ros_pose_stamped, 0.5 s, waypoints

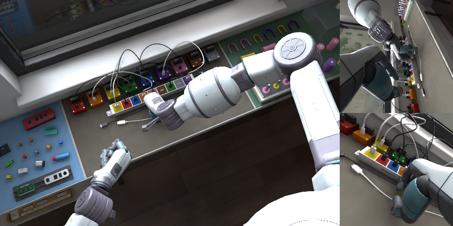R 641 25 16, -1 6 -100, 100 0 -1, 5, tips 24 40 133, 26 77 135, 9 54 93. L 512 229 181, 75 13 -66, -30 94 -16, 7, tips 21 -39 153, 23 -78 155, 9 -54 93. Base. Camera 148 151 1299, 34 -14 -93, -39 -92 0
right_pose: {position: {x: 0.6410, y: 0.0251, z: 0.0160}, orientation: {x: -0.706, y: -0.708, z: -0.016, w: 0.024}}
right_gripper: {position: 0.0048}
right_thumb: {thumb_x: 0.0243, thumb_y: 0.0401, thumb_z: 0.1333}
right_index: {index_x: 0.0264, index_y: 0.0765, index_z: 0.1351}
right_middle: {middle_x: 0.0088, middle_y: 0.0542, middle_z: 0.0930}
left_pose: {position: {x: 0.5117, y: 0.2288, z: 0.1814}, orientation: {x: -0.169, y: 0.894, z: -0.008, w: 0.415}}
left_gripper: {position: 0.0069}
left_thumb: {thumb_x: 0.0210, thumb_y: -0.0385, thumb_z: 0.1530}
left_index: {index_x: 0.0234, index_y: -0.0777, index_z: 0.1549}
left_middle: {middle_x: 0.0087, middle_y: -0.0540, middle_z: 0.0926}
base: {forward: 0.0000, left: 0.0000, turn_left: 0.000}

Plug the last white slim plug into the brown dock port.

right_pose: {position: {x: 0.6254, y: 0.0249, z: -0.0043}, orientation: {x: -0.729, y: -0.683, z: -0.017, w: 0.024}}
right_gripper: {position: 0.0045}
right_thumb: {thumb_x: 0.0240, thumb_y: 0.0402, thumb_z: 0.1332}
right_index: {index_x: 0.0260, index_y: 0.0767, index_z: 0.1350}
right_middle: {middle_x: 0.0091, middle_y: 0.0542, middle_z: 0.0924}
left_pose: {position: {x: 0.5115, y: 0.2286, z: 0.1812}, orientation: {x: -0.169, y: 0.894, z: -0.008, w: 0.416}}
left_gripper: {position: 0.0073}
left_thumb: {thumb_x: 0.0214, thumb_y: -0.0386, thumb_z: 0.1532}
left_index: {index_x: 0.0232, index_y: -0.0784, index_z: 0.1551}
left_middle: {middle_x: 0.0087, middle_y: -0.0539, middle_z: 0.0924}
base: {forward: 0.0000, left: -0.0001, turn_left: 0.000}
